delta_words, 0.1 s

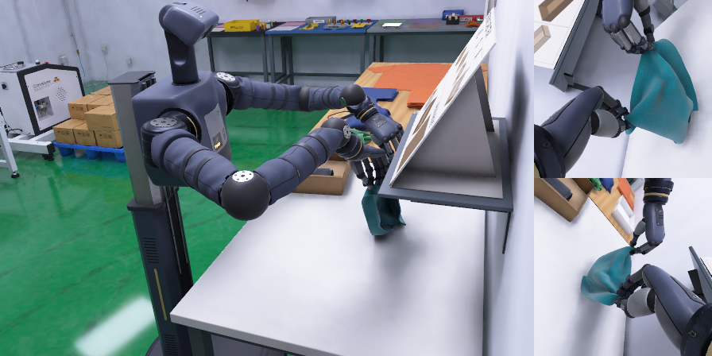R 232 570 1128, 29 95 -9, 56 -10 83, 0, tips 17 41 123, 21 57 125, 4 56 125, -13 52 122, -28 54 109. L 325 567 1280, 42 91 -3, -32 18 93, 0, tips 15 -38 125, 22 -55 127, 4 -45 124, -13 -47 122, -28 -49 109. Base. Camera 1575, -3 42 91, 100 8 0

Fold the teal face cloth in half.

R left 7 up 18 near 13 tipnear 2 ccw 3 tipright 2 close 1t500506498i499495499m500499500r500501500l500500500 L left 14 up 18 near 7 tipnear 1 ccw 1 tipright 1 open 1t501485495i498511496m500500500r500499500l500500500 B500500500
